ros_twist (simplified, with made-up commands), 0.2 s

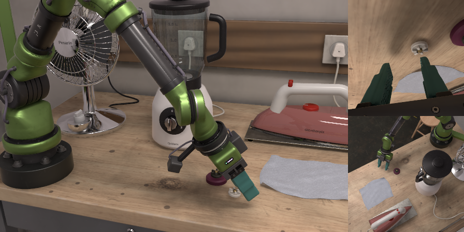R 410 -282 38, 52 0 -85, 0 100 0, 46. Camera 83 -937 496, 25 89 -38, 96 -28 -3

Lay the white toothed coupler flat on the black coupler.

twist: {linear: {x: -0.051, y: 0.037, z: 0.057}, angular: {x: 0.01, y: -0.44, z: 0.00}}
gripper: {position: 0.046}
